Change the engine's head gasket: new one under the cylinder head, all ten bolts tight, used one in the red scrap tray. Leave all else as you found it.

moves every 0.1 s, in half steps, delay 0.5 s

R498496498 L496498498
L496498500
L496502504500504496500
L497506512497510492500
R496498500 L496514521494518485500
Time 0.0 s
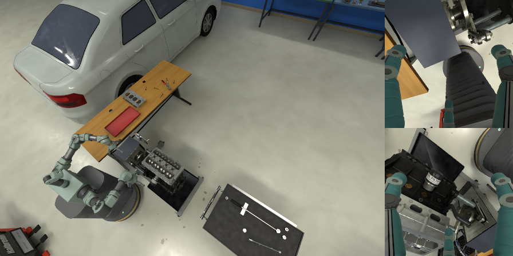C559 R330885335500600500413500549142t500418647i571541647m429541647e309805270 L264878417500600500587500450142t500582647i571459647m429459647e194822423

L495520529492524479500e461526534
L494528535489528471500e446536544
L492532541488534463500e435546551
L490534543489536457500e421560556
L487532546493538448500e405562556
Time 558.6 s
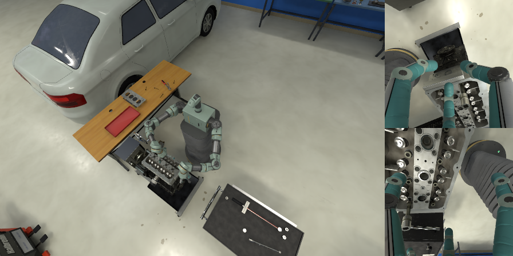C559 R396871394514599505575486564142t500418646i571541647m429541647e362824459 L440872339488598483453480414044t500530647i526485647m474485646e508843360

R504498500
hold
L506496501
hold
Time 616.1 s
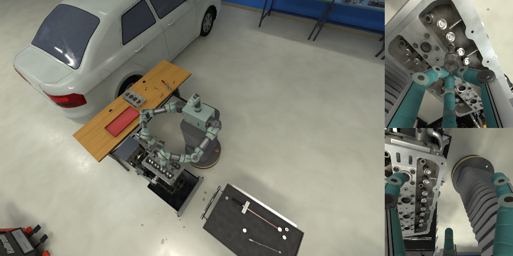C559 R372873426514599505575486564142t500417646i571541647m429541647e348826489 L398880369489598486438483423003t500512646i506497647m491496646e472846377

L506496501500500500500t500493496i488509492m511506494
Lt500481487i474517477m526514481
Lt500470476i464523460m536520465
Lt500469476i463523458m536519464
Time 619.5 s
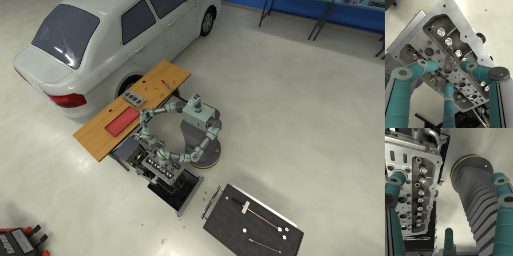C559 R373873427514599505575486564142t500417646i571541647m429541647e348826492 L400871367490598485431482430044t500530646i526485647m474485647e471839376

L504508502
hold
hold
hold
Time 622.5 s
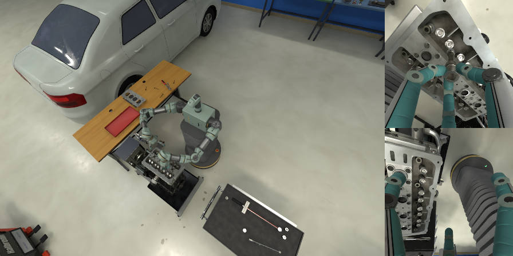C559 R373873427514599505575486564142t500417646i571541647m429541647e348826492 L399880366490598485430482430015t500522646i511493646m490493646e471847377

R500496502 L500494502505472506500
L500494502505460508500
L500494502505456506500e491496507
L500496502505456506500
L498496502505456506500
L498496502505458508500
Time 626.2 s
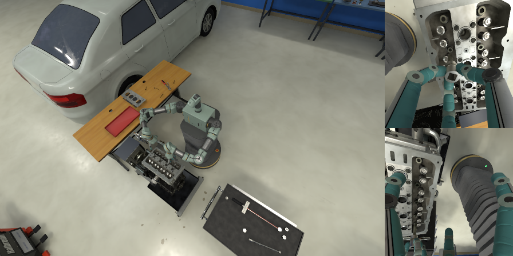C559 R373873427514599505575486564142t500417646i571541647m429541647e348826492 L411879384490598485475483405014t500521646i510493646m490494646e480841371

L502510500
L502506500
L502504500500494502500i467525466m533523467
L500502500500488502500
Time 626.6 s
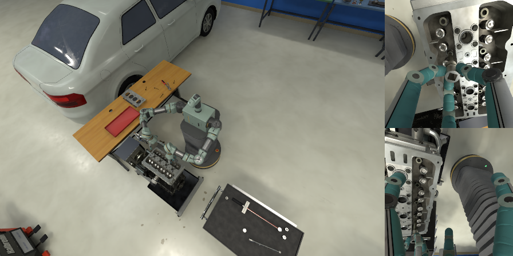C559 R372873427514599505575486564142t500417646i571541647m429541647e348826492 L411885383491598483476481405014t500522646i510494646m490494646e480845371

L500500500500484504500
L502500498502484502500
L504500498502484504500
L504500498502482502500
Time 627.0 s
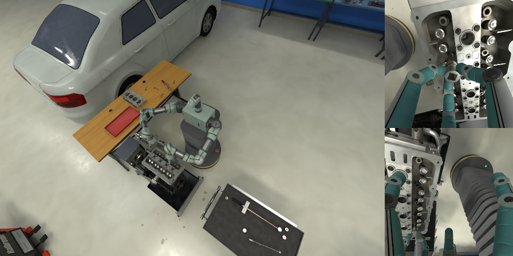C559 R373873427514599505575486564142t500417646i571541647m429541647e348826492 L410887383491598483476481405014t500522646i510494646m490494646e480847371

L504500502502482504500e498506502
L504500502502482502500
L504500504502484504500
L502500504500484502500
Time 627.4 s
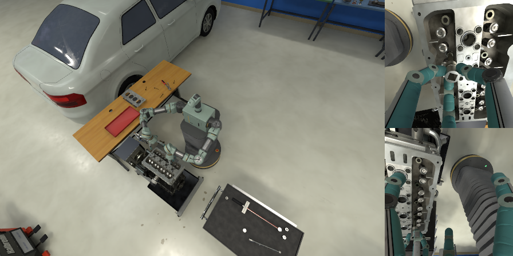C559 R373873427514599505575486564142t500417646i571541647m429541647e348826492 L410887383491598482485481403014t500522646i510494646m490494646e480847371

L500500504502484504500
L498500502502482502500
L500500500502482504500t500467478i467525467m532523468
L500500498502482502500
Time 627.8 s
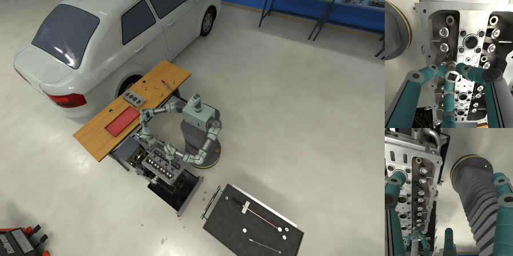C559 R373873427514599505575486564142t500417646i571541647m429541647e348826492 L410887383491598483495482402014t500522646i510494646m490494645e480846371

L504498496502484504500
L506498495502482502500
L506502499502480504500
L502504502502474504500
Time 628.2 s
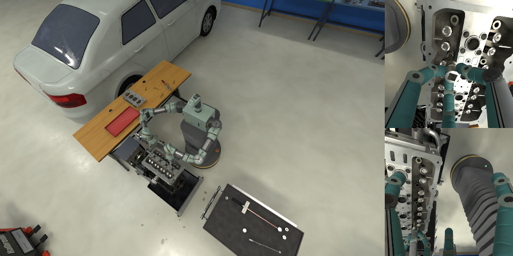C559 R373873427514599505575486564142t500417646i571541647m429541647e348826492 L410887383491598482506483402014t500522646i510494646m490494645e480845371

L500506502503468506500
L500508498503466506500
L500508498502474504500e494512505
L502508498502486502500e494514505
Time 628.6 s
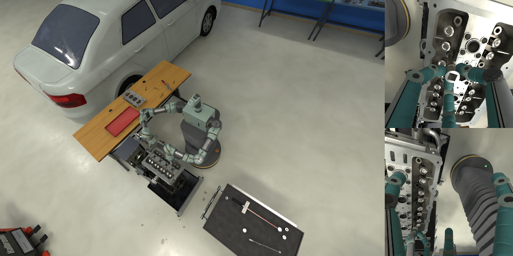C559 R373873427514599505575486564142t500417646i571541647m429541647e348826492 L410887383492598483516484403014t500522646i510494646m490494645e480844371

hold
Li468526467m531522469
hold
L504508500500502500500
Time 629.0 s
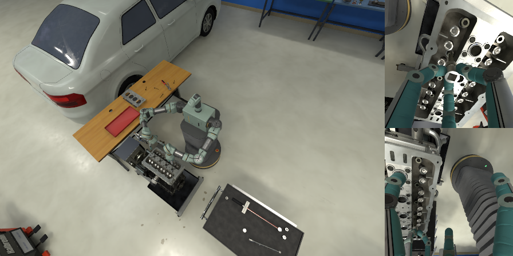C559 R373873427514599505575486564142t500417646i571541647m429541647e348826492 L409887383492598482535486407014t500522645i510494646m490494645e480842371

L506502499500512498500
L506498501500522496500
L506492501497532494500
L506488503497534494500m531522471
L506484503495540494500
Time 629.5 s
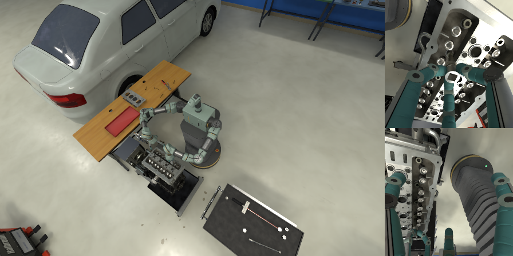C559 R373873427514599505575486564142t500417646i571541647m429541647e348826491 L409887383492598483537487408014t500522645i511494646m490494645e480843371

L509482505495542494500
L508482503495546494500
L508484503495546494500
L506484501495546494500e494514505
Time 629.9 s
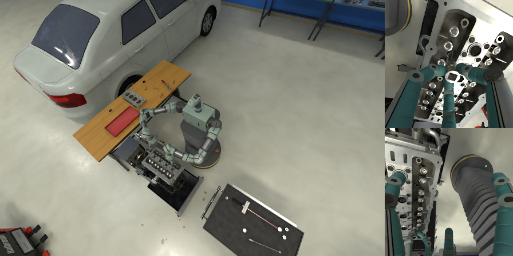C559 R372873427514599505575486564142t500417646i571541647m429541647e348826491 L410887383492598483528486405014t500522646i511494646m490495645e480843371

L506486503495542494500
L504488502497530494500
hold
hold
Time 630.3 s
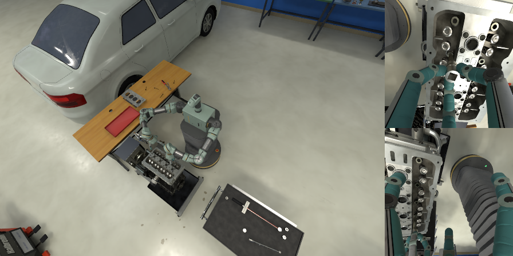C559 R373873427514599505575486564142t500417646i571541647m429541647e348826492 L410885383491598482503483402014t500522646i511494646m490495645e480843371

hold
L500508502500500498500
L498520502500498496500
L498524502t500466478i468525468m530523471
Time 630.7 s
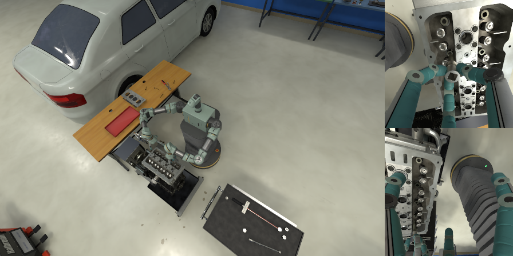C559 R372873427514599505575486564142t500417646i571541647m429541647e348826492 L411883383491598483476481405014t500522646i511494646m490495645e480844371

L500518500
L502510500
L502506500
L502504500500494502500
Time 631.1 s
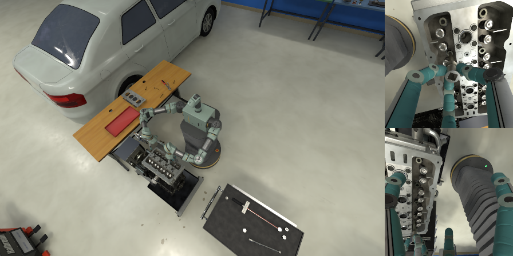C559 R373873427514599505575486564142t500417646i571541647m429541647e348826492 L411884383492598483476481405014t500522646i511494646m490495645e479845372

L500502500500490502500
L500500500500484502500
L500498500500484502500
L502496500502482504500
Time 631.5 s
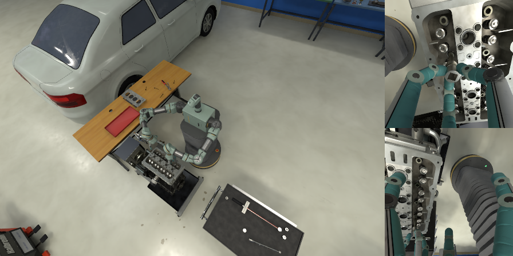C559 R372873427514599505575486564142t500417646i571541647m429541647e348826492 L410887383493598482476481405014t500522646i511494646m490495645e479846372

L504496500502484504500
L506496499502482504500
L506496501500482504500
L504496504500482504500
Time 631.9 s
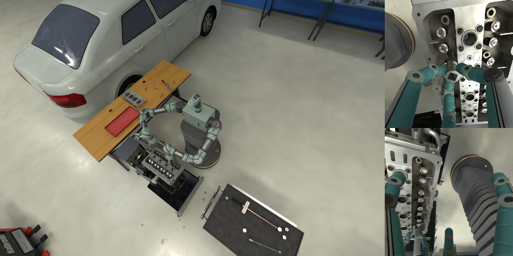C559 R373873427514599505575486564142t500417646i571541647m429541647e348826492 L410888383493598482482481403014t500522646i511494646m490495645e479847372

L502496504500484502500
L500496504502484502500m529523472e494504505
L498496502502484502500
L498496500502482504500
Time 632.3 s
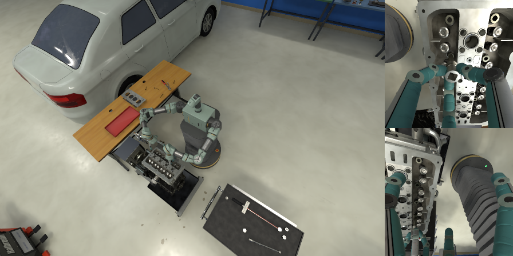C559 R373873427514599505575486564142t500417646i571541647m429541647e348826492 L410888383493598483493483402014t500522646i511494646m490495645e479846372

L500496496502482504500
L504496496502482504500
L506496495502482502500
L508496499500484502500
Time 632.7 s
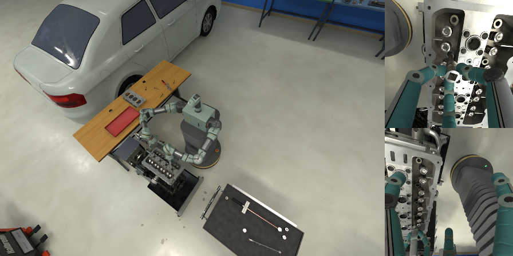C559 R372873427514599505575486564142t500417646i571541647m429541647e348826492 L409888383494598483503483401014t500522646i511495646m490495645e479845372

L506496501500484502500
L507498505500484504500
L503498506502482504500
L501496506502482504500
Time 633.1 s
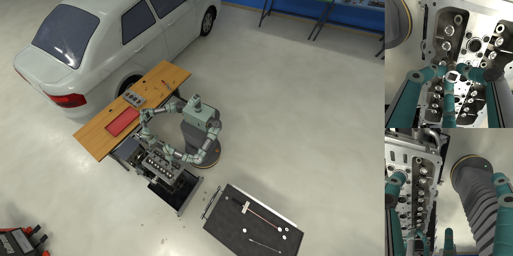C559 R372873427514599505575486564142t500417646i571541647m429541647e348826492 L409888383494598484514485402014t500522646i511494646m490495645e479845372

L498496504502482502500i470526469
L500498502502480504500
L502500498502474504500
L502502496503468506500
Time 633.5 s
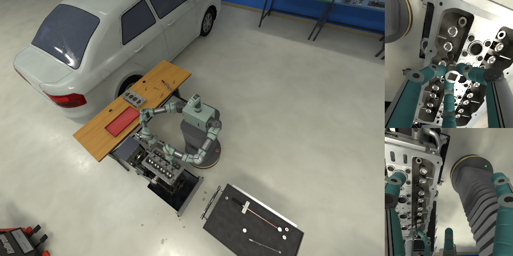C559 R372873427514599505575486564142t500417646i571541647m429541647e348826492 L409888383494598484523485404014t500522646i510495646m490495645e479843372

L502504496503466506500
L502502498502474504500e498506502
hold
hold
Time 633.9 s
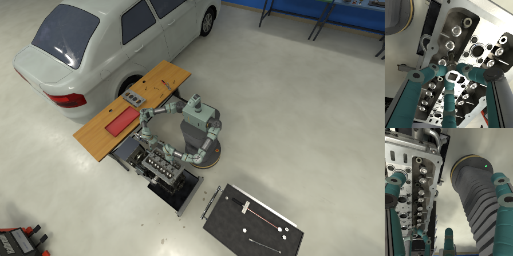C559 R373873427514599505575486564142t500417646i571541647m429541647e348826492 L409888383494599484534487407015t500523646i511495646m490495645e479842372

hold
Lt500472485i474518479m523516482
Lt500490496i491508494m508507495
Lt500501500i501500500m499500500
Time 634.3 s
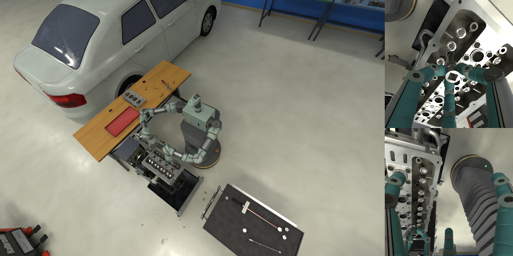C559 R373873427514599505575486564142t500417646i571541647m429541647e348826492 L409889383494599485551490414015t500523646i511495646m490495645e479841371

Lt500502500i502500500m499499500
Lt500503500i503499500m498499500
Lt500503500i503499500m497499500
Lt500510500i514491500m485492500
Lt500508500i513492500m486492500
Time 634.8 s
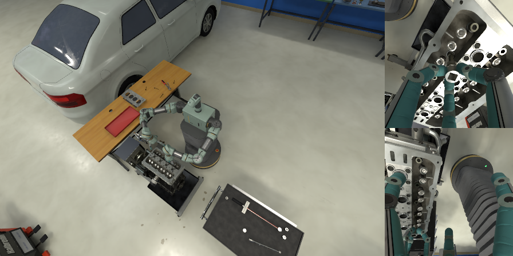C559 R373873427514599505575486564142t500417646i571541647m429541647e348826492 L409889383494599485551490415016t500523646i511494646m489495646e479842372

Lt500503500i510494500m490493500
Lt500497500
L502492502m499499501
L505470506
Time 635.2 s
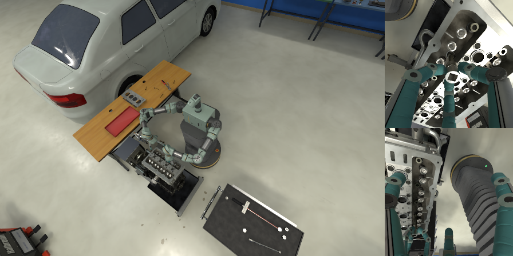C559 R372873427514599505575486564142t500417646i571541647m429541647e348826492 L409889382494599485551490415022t500527646i514493646m487493646e479842372

R508498497 L511446507500504500500
R536504482 L537444490498514498500
R571512464 L565460469498528496500
R597520448 L587480449497538494500e580510459
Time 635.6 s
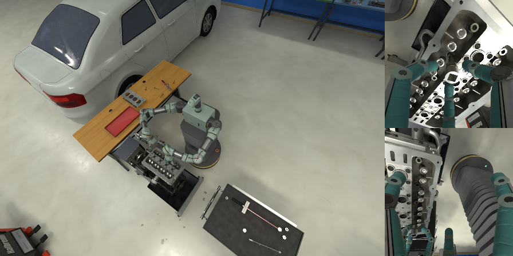C559 R373873427514599505575486564142t500417646i571541647m429541647e348826492 L409889382494599485551490415045t500532646i526486646m474485646e479842372

R606522441 L594488442497542494500e583524463
R606522441 L592490442495544494500
R603520445500500500500 L591488446495544492500
R601522447 L589488448495542492500
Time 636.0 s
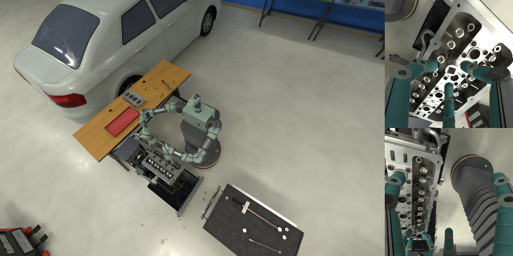C559 R375874426514599505575486564142t500417646i571541647m429541647e349826488 L411882382494599484547489413045t500530646i526485646m474485647e483836369

R603522447 L591488448495542492500
R605520445 L591486446495542492500
R601520447 L593488446495542492500e587522487
R580520455 L593488446495542492500e586524491
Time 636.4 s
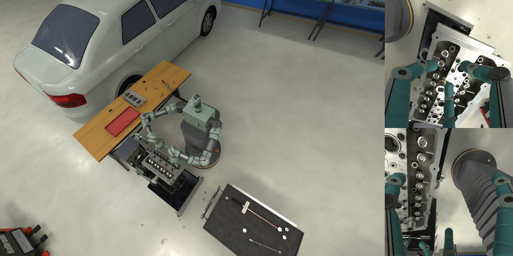C559 R393877415514599506575486564142t500417646i571541647m429541647e354828473 L427880372493598484524486404045t500530646i526485646m474485647e498839362

R553518464 L587490449495540492500e580522496
R519508472 L559490466497528494500e556510498
R503500474 L529492485
R513498474
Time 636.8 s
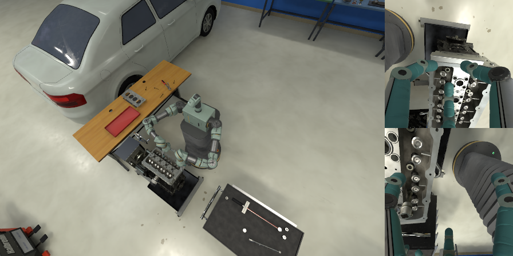C559 R408881407514599506575486564142t500417646i571541647m429541647e360829461 L440878364493598483501483401045t500530646i526485646m474485647e510840359

R537498474
R555498472
R559498472t500501501
R566498479
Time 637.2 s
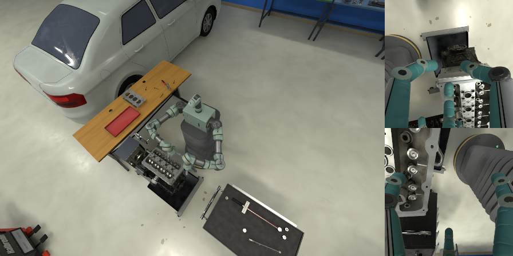C559 R419885399514599506575486564142t500417646i571541647m429541647e367831451 L455877355493598482477481404045t500530646i526485646m474485647e525843358

R564500493t500512506
R525500511t500514506
R476496525t500506502
R443496532t500500499
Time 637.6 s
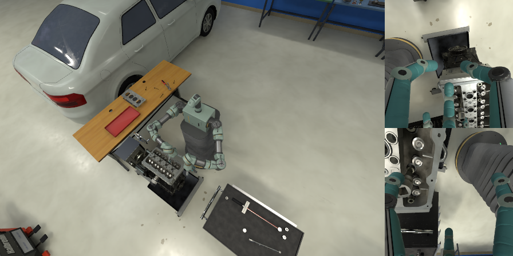C559 R422885395513599506576486563142t500413644i571541647m429541647e372831447 L456877354493598482476481405045t500530646i526485646m474485647e526842358

R437496535t500497499
R434498525t500493498
R435496511t500486496
R469498491t500481494e496512502
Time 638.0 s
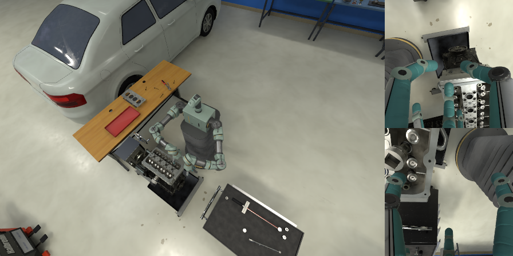C559 R432885391513599506575486564142t500419647i571541647m429541647e377831441 L456877354493598483476481405045t500530646i526485646m474485647e526842358

R518498478t500484494e524508475
R556498474t500498499
R564496473t500503501
R564496481t500507503
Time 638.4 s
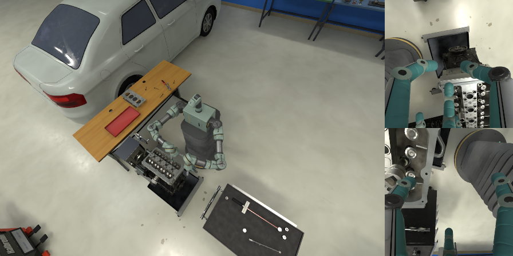C559 R425885397514599506574486565139t500432651i571541647m429541647e371831448 L456877354493598482476481405045t500530646i526485646m474485647e526842358

R560500494t500511505
R517500510t500508503
R474498523t500502501
R443496532t500499500
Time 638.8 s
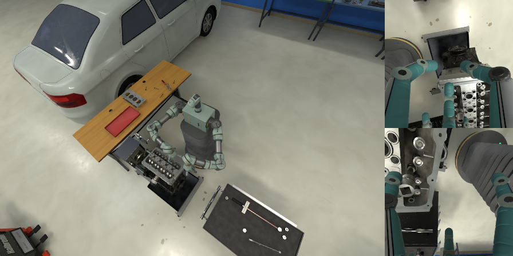C559 R424885393514599505576486564142t500410643i571541647m429541647e373831445 L455877354493598483476482405045t500530646i526485646m474485647e526842358

R439496535t500498499
R436496527
R435496515t500490496
R471496495t500485495
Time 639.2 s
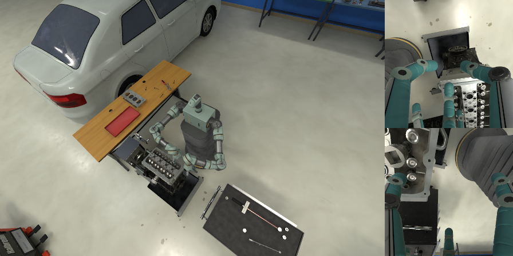C559 R432885392513599506575486564142t500420647i571541647m429541647e376831442 L456877354493598482476481405045t500530646i526485646m474485647e526842358

R520498482
R555498472t500499500
R561498471t500502501
R566498479t500506502
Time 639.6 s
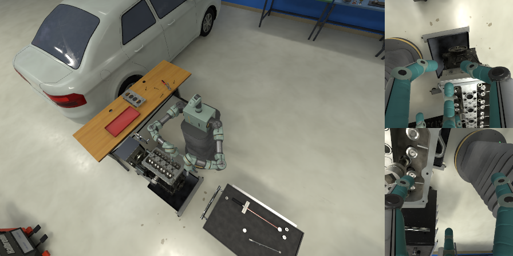C559 R423884397514599505574486565141t500429650i571541647m429541647e369831449 L457877354493598482476481405045t500530646i526485646m474485647e526842358

R562500494t500511505
R523500512t500512505
R476496525t500505502
R445496532t500500499
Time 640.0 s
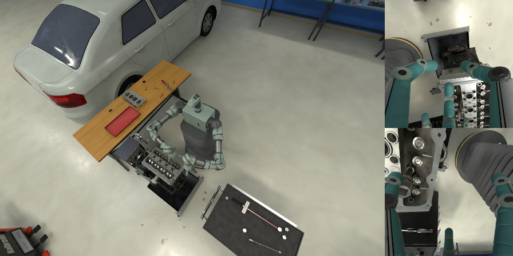C559 R423885394513599505576486563142t500410644i571541647m429541647e373830445 L455877354493598483476481405045t500530646i526485646m474485647e525842358

R437496535t500498499
R434498525t500493498
R431496513t500486496
R446498502t500481494
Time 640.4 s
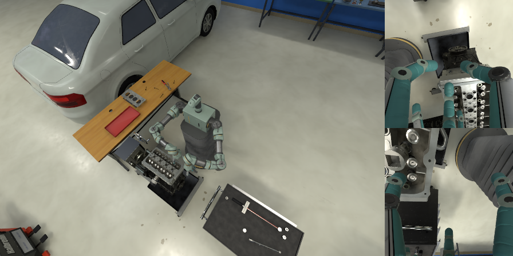C559 R432885392514599506575486564142t500419647i571541647m429541647e377830441 L456877354493598482476481405045t500530646i526485646m474485647e526842358

Rt500484494
Rt500498499
Rt500503501
Rt500505502
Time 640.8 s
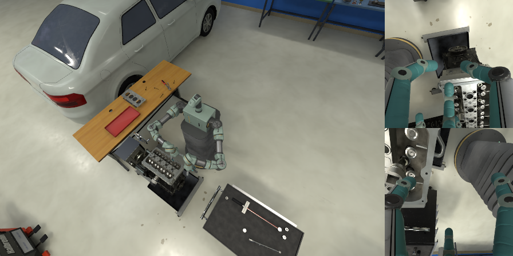C559 R425884397514599506574486565138t500433651i571541647m429541647e371831448 L457877354493598482476481405045t500530646i526485646m474485647e526842358

hold
hold
R496498502 L496498502
R496498504 L494498505
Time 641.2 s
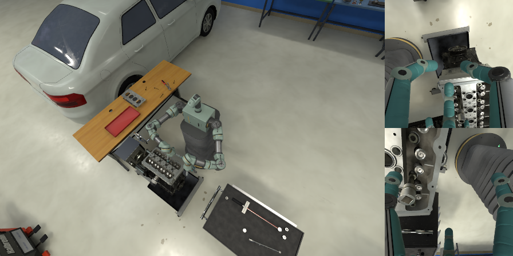C559 R417884397514599506575486564142t500413645i571541647m429541647e368831451 L455877354493598483476482405045t500530646i526485646m474485647e525842358

R496498504
hold
hold
hold
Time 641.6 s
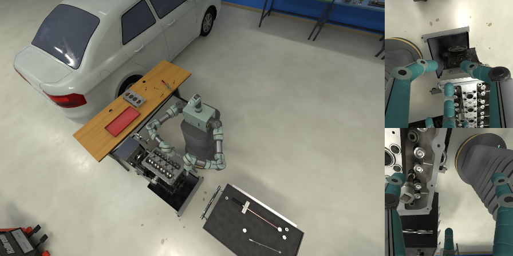C559 R418884397514599505575486564142t500418647i571541647m429541647e368831450 L456877354493598482476481405045t500530646i526485646m474485647e526842358

hold
R523498494
R546498483
R562498473e543510453
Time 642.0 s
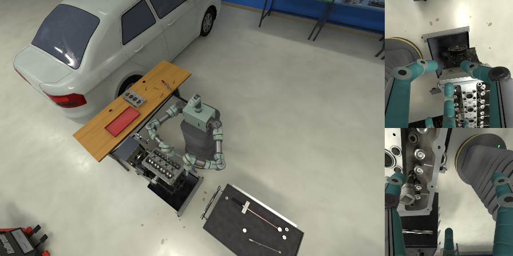C559 R417884397514599505575486564142t500418647i571541647m429541647e368831451 L455877355493598482476481405045t500530646i526485646m474485647e525842358

R559498470e546510455
R566498479
R563502491t500511505
R528500513t500514506
R478498524
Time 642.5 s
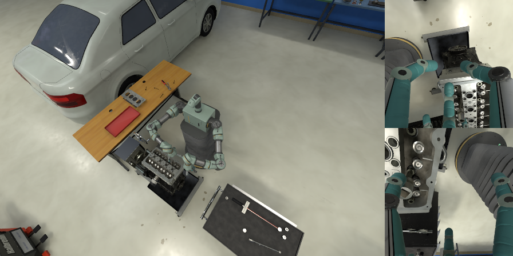C559 R422884395513599505576486564142t500414645i571541647m429541647e371830447 L455877355493598482476481405045t500530646i526485646m474485647e525842358

R445496534t500501500
R437496535t500497499
R434498527t500492497
R435498511t500485495
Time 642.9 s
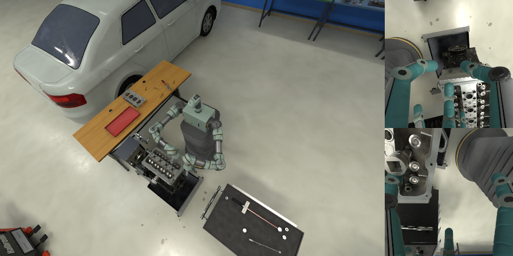C559 R432885392513599506575486564142t500419647i571541647m429541647e377831441 L456877354493598483476481405045t500530646i526485646m474485647e525842358

R471498491t500482494
R522498480t500494498
R556496474t500501500
R564496473t500503501
